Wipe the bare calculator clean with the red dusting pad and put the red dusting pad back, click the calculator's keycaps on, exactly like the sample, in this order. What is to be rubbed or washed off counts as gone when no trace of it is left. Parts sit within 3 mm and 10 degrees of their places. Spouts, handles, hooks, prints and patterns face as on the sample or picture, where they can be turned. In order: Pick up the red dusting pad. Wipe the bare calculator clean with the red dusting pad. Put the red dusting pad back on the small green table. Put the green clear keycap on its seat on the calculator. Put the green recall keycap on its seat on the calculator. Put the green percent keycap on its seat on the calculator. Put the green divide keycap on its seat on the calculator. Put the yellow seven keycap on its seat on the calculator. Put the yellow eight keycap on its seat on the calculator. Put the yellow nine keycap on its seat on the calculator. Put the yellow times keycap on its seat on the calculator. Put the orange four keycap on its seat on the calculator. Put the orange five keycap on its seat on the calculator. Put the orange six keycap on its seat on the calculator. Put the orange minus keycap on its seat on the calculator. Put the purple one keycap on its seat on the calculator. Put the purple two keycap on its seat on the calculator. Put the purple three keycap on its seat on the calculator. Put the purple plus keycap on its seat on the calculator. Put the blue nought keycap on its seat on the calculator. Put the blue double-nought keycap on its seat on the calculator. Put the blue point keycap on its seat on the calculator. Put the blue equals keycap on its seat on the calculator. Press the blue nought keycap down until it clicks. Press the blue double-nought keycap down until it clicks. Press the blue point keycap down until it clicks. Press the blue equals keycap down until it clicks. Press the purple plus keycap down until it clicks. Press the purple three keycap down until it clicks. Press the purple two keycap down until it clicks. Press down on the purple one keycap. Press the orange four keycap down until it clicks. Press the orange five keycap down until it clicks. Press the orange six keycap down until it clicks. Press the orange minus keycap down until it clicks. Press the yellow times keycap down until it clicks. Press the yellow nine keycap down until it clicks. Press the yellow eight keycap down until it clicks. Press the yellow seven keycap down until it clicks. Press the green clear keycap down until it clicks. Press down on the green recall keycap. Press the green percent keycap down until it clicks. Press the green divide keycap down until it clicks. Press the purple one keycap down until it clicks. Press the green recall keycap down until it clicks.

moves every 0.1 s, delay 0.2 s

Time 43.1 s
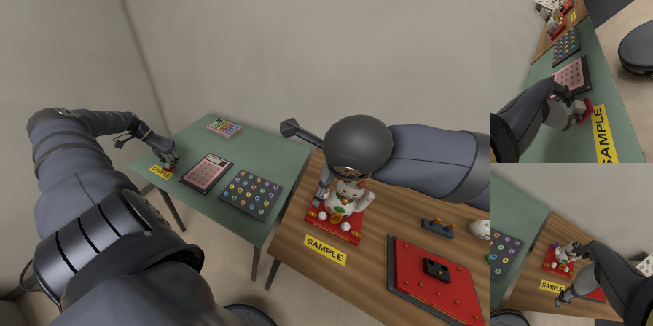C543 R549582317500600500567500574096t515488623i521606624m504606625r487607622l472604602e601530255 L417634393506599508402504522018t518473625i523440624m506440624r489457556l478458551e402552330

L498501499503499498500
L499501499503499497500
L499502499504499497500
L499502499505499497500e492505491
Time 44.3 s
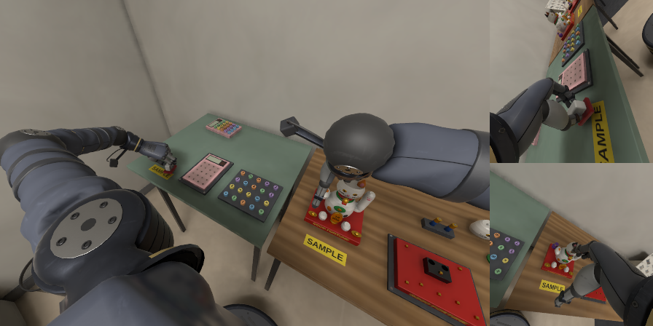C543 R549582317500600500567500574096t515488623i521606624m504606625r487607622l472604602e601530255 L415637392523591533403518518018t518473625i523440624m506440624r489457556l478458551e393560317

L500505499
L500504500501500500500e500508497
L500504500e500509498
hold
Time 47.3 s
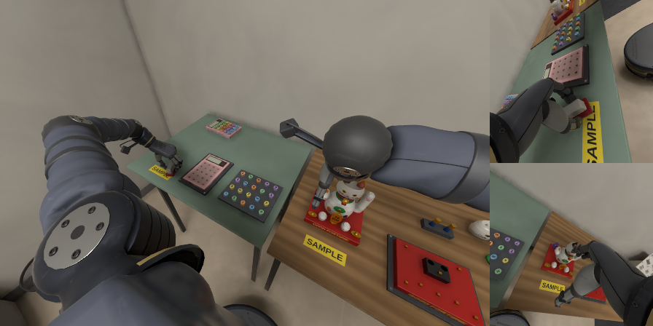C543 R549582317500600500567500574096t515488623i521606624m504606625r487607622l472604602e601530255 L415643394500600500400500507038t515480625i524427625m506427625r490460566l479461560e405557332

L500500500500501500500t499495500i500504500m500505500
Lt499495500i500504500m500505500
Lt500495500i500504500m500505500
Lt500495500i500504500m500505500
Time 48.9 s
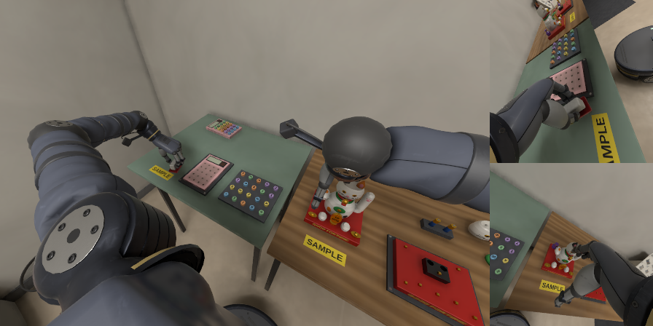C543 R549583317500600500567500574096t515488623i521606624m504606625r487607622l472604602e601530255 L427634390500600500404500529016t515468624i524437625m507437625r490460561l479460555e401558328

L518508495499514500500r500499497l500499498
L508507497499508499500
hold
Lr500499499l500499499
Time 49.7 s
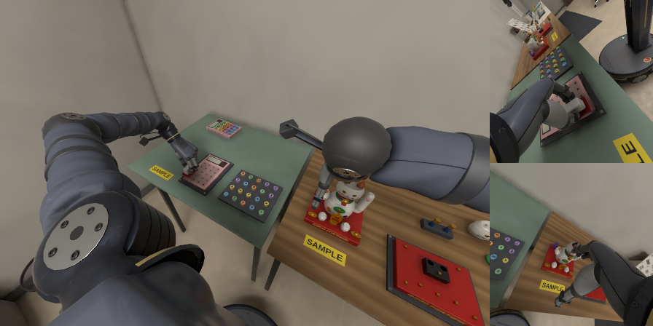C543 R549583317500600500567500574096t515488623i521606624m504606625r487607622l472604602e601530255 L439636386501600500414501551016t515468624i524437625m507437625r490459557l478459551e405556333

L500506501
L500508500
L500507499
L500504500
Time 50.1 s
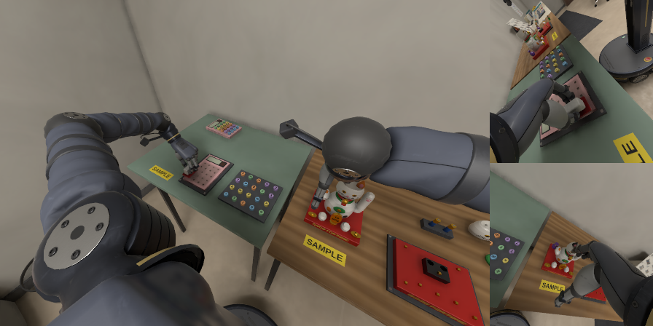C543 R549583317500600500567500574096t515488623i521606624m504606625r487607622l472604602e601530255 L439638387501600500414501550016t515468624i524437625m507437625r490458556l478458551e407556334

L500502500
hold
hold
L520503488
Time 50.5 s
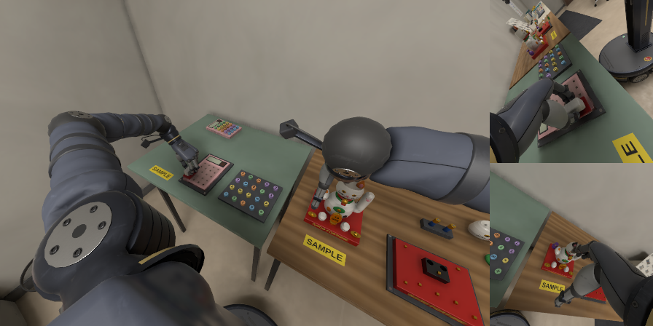C543 R549583317500600500567500574096t515488623i521606624m504606625r487607622l472604602e601530255 L439639387501600500414501550016t515468624i524437625m507437625r490458556l478458551e407556335

L540503476
L549503471500501500500
L543502475
L510502495
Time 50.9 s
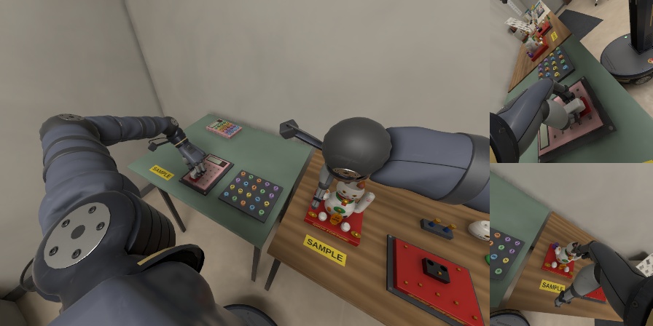C543 R549583317500600500567500574096t515488623i521606624m504606625r487607622l472604602e601530255 L453639379500600501414500551016t515470624i523438625m507439625r490458556l478458551e404557332

L473502516
L455502527
L458502525
L491502506
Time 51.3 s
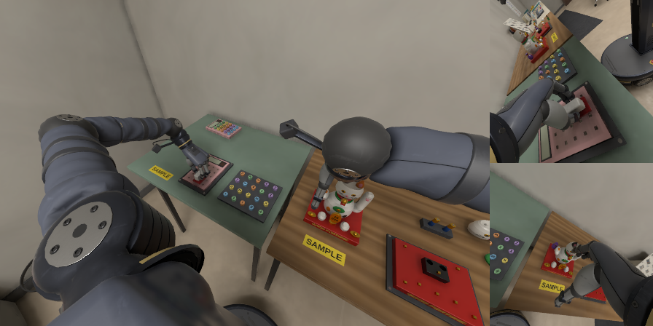C543 R549583317500600500567500574096t515488623i521606624m504606625r487607622l472604602e601530255 L447639383501600500414500551016t515469624i523437625m507438625r490458556l478458551e405556333

L528502484
L545502473
L542502475
L508502495
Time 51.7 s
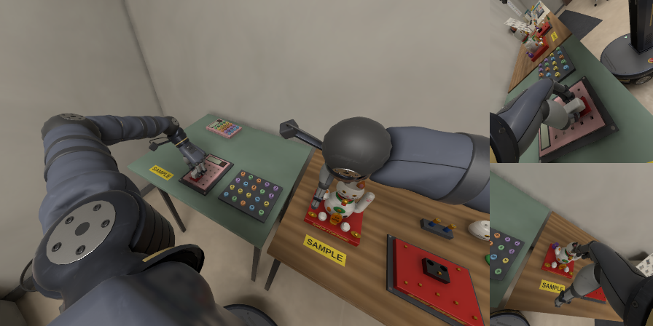C543 R549583317500600500567500574096t515488623i521606624m504606625r487607622l472604602e601530255 L453639380500600501414500551016t515469624i523437625m507438625r490458556l478458551e404556332

L473502517
L455502528
L458502525
L492502505
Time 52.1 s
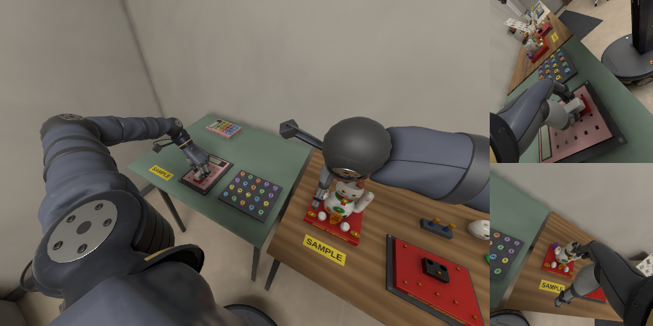C543 R549583317500600500567500574096t515488623i521606624m504606625r487607622l472604602e601530255 L447639383501600500414500551016t515469624i523437625m507438625r490458556l478458551e405556334

L528502484
L545502473
L547502475
L535502495
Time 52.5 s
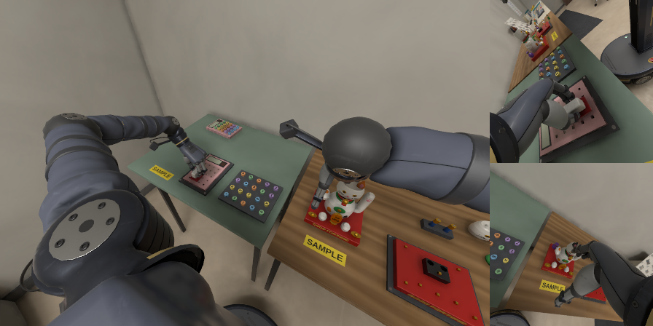C543 R549583317500600500567500574096t515488623i521606624m504606625r487607622l472604602e601530255 L453639380500600501414500551016t515469624i523438625m507438625r490458556l478458551e405556333

L522502516
L518502526
L514502528
L491502529
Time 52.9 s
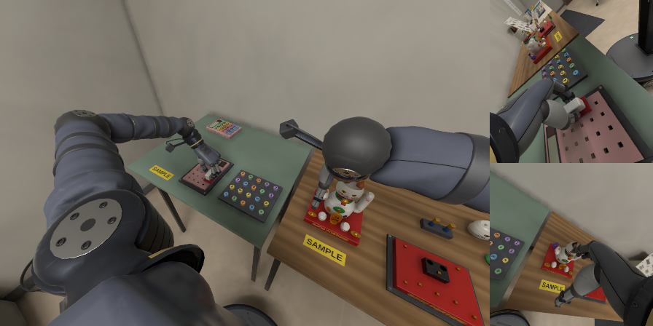C543 R549583317500600500567500574096t515488623i521606624m504606625r487607622l472604602e601530255 L465639384500600500414500551016t516469624i523437625m507438625r490458556l478458551e412556339

L467502530
L454502529
L457502525
L491502505
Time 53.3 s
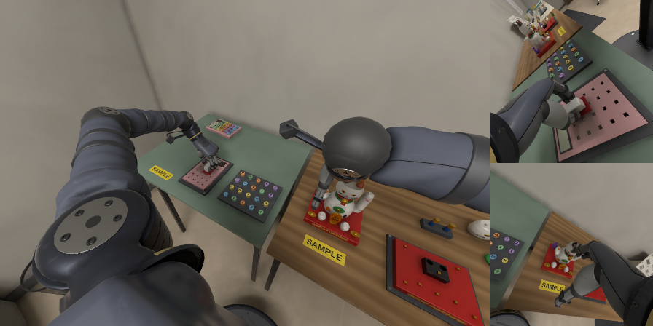C543 R549583317500600500567500574096t515488623i521606624m504606625r487607622l472604602e601530255 L455639396501600500414501551016t516468624i523437625m507438625r490458556l478458551e419558344

L528502484
L546502473
L542502475
L509502495
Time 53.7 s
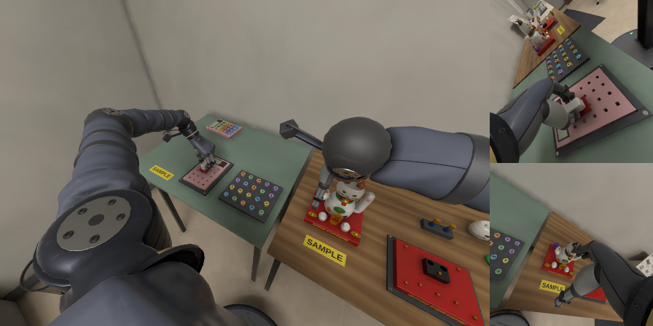C543 R549583317500600500567500574096t515488623i521606624m504606625r487607622l472604602e601530255 L461639393500600500414500551016t516469624i523437625m507438625r490458556l478458551e417558343

L473502517
L455502528
L458502526
L491502505t501475491r500499500
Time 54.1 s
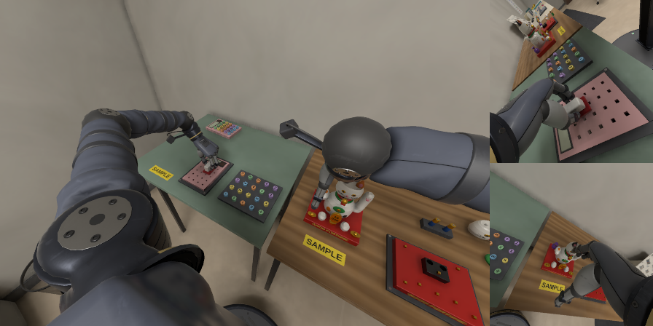C543 R549583317500600500567500574096t515488623i521606624m504606625r487607622l472604602e601530255 L455639396501600500414500551016t516468624i523437625m507438625r490458556l478458551e419559344

L527502484
L545502473
L543502475
L510502495
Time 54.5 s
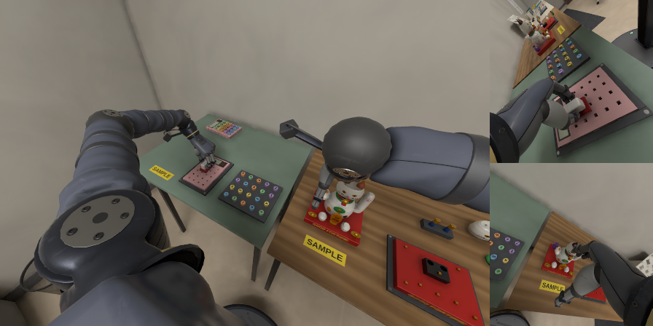C543 R549583317500600500567500574096t515488623i521606624m504606625r487607622l472604602e601530255 L461639393500600501414500551016t515469624i523438625m507438625r490457556l478458551e417559343

L473502517
L455502528e514506509
L454502527e520508512
L470502517
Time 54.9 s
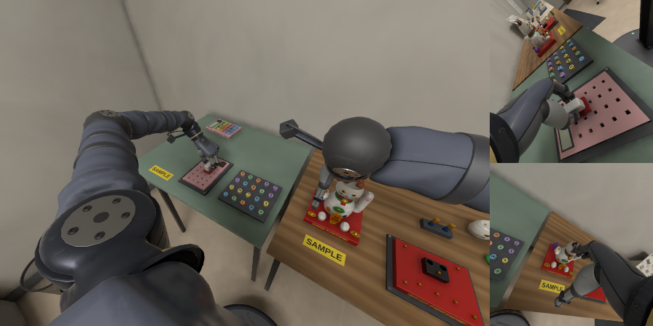C543 R549583317500600500567500574096t515488623i521606624m504606625r487607622l472604602e601530255 L455639397501600500414501551016t515468624i523437625m507437625r490457556l478458551e419560344

L489502506
hold
hold
L499498500
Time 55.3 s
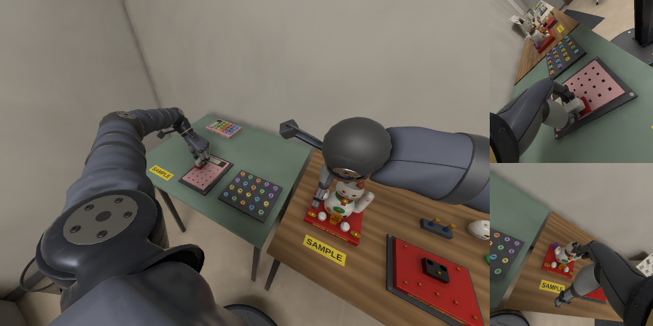C543 R549583317500600500567500574096t515488623i521606624m504606625r487607622l472604602e601530255 L448639401501600500414501551016t515468624i523437625m507437625r490457556l478458551e423562346

L497494500500499501500
L491490498500496500500
L483489496500494500500
L472494493500493500500
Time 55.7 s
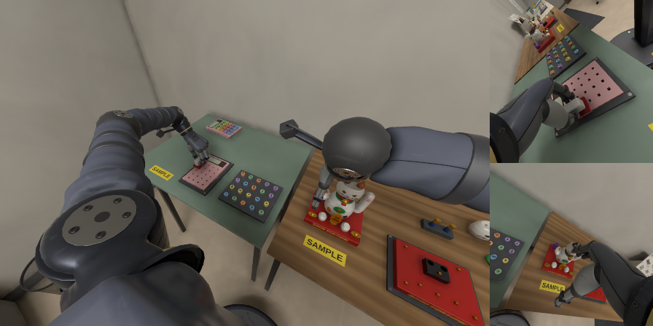C543 R549583317500600500567500574096t515488623i521606624m504606625r487607622l472604602e601530255 L446637401500600500413500549016t515469624i523437625m507437625r490457556l478458551e421560344

L465500491500493499500
L461503491500493500500
L461503491500493500500
L464503491500492500500
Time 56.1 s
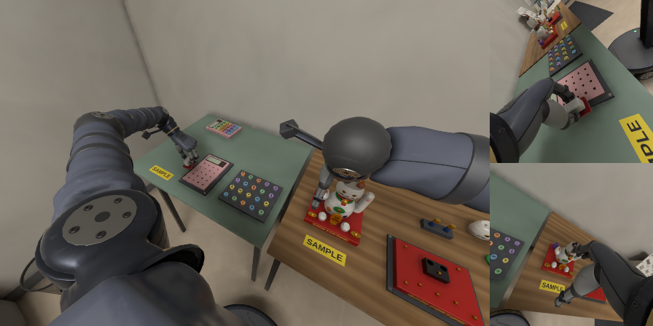C543 R549583317500600500567500574096t515488623i521606624m504606625r487607622l472604602e601530255 L432636397500600500408500539016t515469624i523437625m507437625r490457556l478458551e412559339

L467504492500492500500
L475509494500493500500
L484514496500494501500
L492514498500495501500
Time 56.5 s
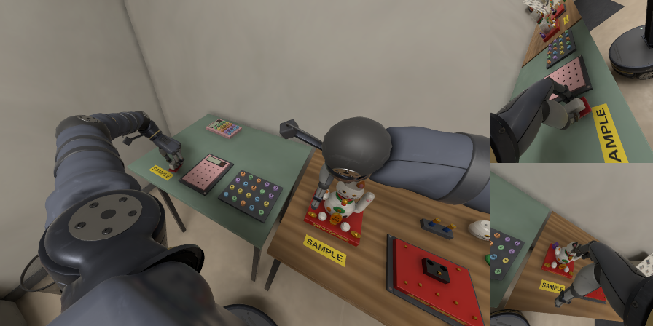C543 R549583317500600500567500574096t515488623i521606624m504606625r487607622l472604602e601530255 L418639394501600500404501528016t515469624i523437625m507437625r490457556l478458551e408559335

L497510499
L499507500500499500500
L500505500
hold
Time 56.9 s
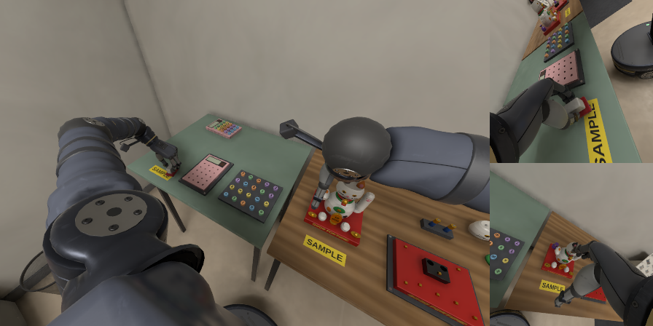C543 R549583317500600500567500574096t515488623i521606624m504606625r487607622l472604602e601530255 L415644394500600500403500523016t515469624i523437625m507437625r490457556l478458551e409561336

hold
Lt503475491m498514495
hold
Lt503481494i499509497m499510496
Lt501493498i500503499m501503498
L500501500t500501500i500499500m501499500
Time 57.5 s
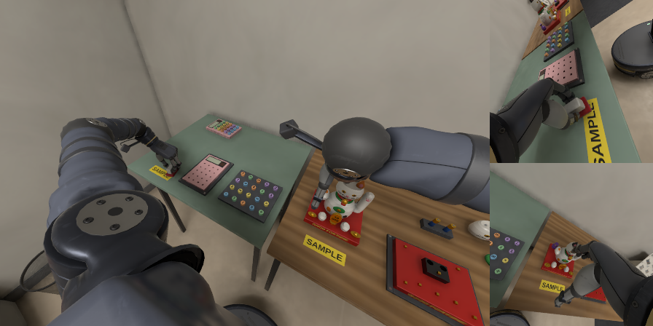C543 R549583317500600500567500574096t515488623i521606624m504606625r487607622l472604602e601530255 L415644394500600500403500523016t515469624i523437625m506438625r490457556l478458551e409561336

L500499500t500502500i500498500m501498500
L500497500t500503500i500497500m500497500
L500497499t500504500i500496500m500496500
Lt500510500i500490500m500490500r500501502l500501501
Li500493500m500492500r500502506l501502505
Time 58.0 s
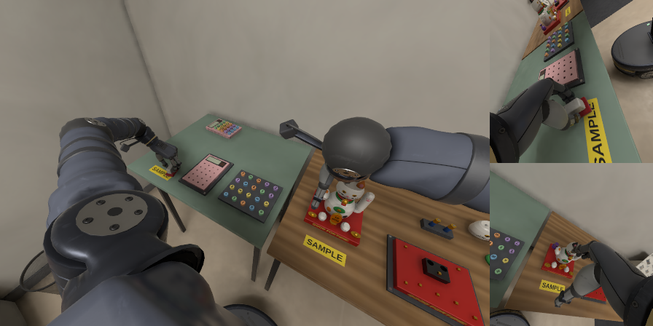C543 R549583317500600500567500574096t515488623i521606624m504606625r487607622l472604602e601530255 L415643393500600500403500523022t515472625i524434625m507435625r490457556l478458551e408560335

Lt500506500i500495500r500501504l500501504
Lm499498500r500501503l500501503
L500498500r500500502l500500502
L501493500
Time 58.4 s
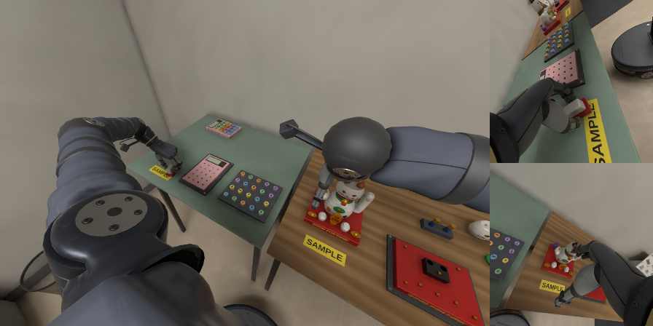C543 R549583317500600500567500574096t515488623i521606624m504606625r487607622l472604602e601530255 L415643393500600500403500523039t515481625i524426625m507426625r490459561l478460555e408560335

L504487499500498500500r500500502l501500502
L511481498500494500500r500500502
L521477496500491500500r500500502l500500502
L536476494500487500500r500500502l500500502
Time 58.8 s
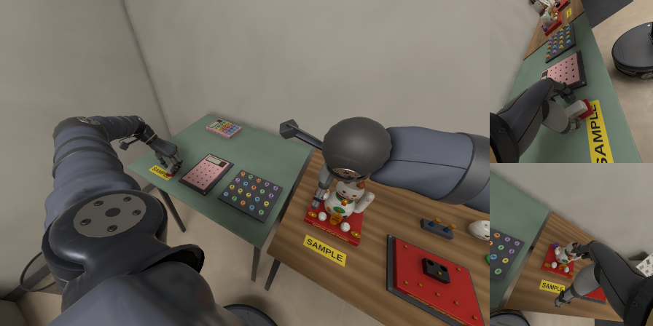C543 R549583317500600500567500574096t515488623i521606624m504606625r487607622l472604602e601530255 L417639393500600500402500521040t515481625i524426625m506426625r490459563l478460557e404557332

L548477492500485500500r500500502
L555482490500484499500
L557488490500484499500
L557492490499484499500
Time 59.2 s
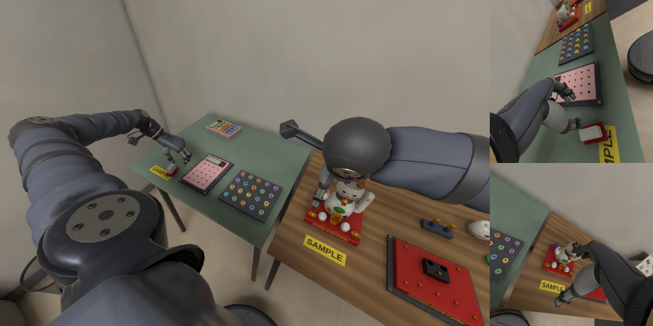C543 R549583317500600500567500574096t515488623i521606624m504606625r487607622l472604602e601530255 L434629391500600500400500501040t515481625i524426625m506426625r490459565l478460559e396553322

L557495490499484500500
L558497490500484500500
L559498489500483499500
L558500489500483499500
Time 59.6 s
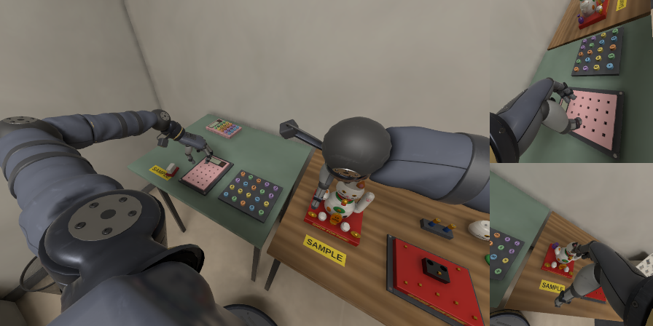C543 R549583317500600500567500574096t515488623i521606624m504606625r487607622l472604602e601530255 L459626387499600500403499477040t515481625i524426625m506426625r490459566l478460559e396551322

L556502490500484500500
L549503492500486499500
L539504494500488499500
L525504496500492500500
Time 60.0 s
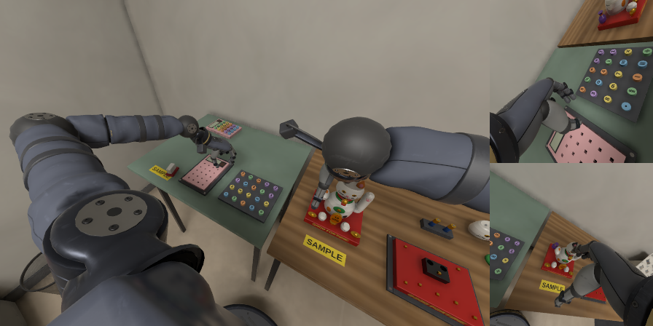C543 R549583317500600500567500574096t515488623i521606624m504606625r487607622l472604602e601530255 L484626382500600500411500454040t515481625i524426625m506426625r490459566l478460559e402554330

L514503497
L506502499
L502501500
hold
